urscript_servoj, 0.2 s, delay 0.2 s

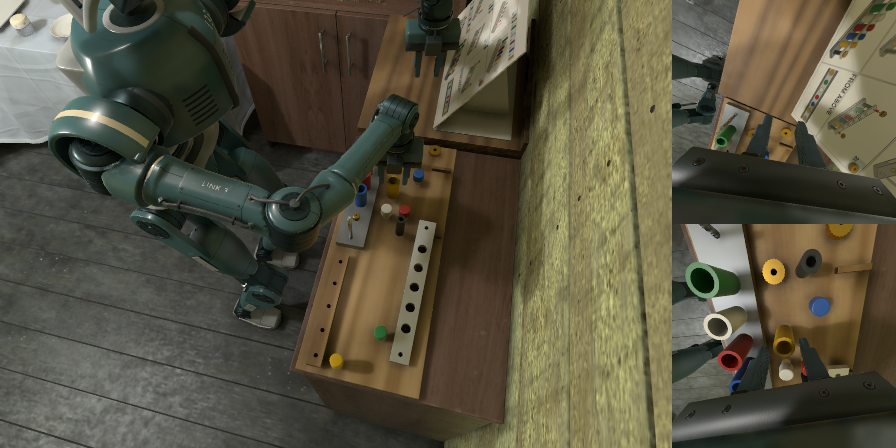R joints 79 7 -91 76 -100 85 -27, 474 29 76, 0 0 -100, 99 13 0, 42. L joints 93 49 -91 91 -88 91 -37, 505 268 181, 0 0 -100, 98 20 0, 32. Torso joints 399. Base. Camera 543 -554 917, -18 46 -87, 97 24 -7
servoj([1.3809, 0.1147, -1.5962, 1.3266, -1.7389, 1.4819, -0.4752]) # right
rq_move(159) # right
servoj([1.6183, 0.8628, -1.5915, 1.5822, -1.5358, 1.5855, -0.6490]) # left
rq_move(180) # left
set_torso([0.399])
set_base([0.000, 0.000, 0.0000])

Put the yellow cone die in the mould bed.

servoj([1.3565, 0.1073, -1.6114, 1.3086, -1.7576, 1.4556, -0.4812]) # right
set_base([0.000, 0.000, -0.0001])
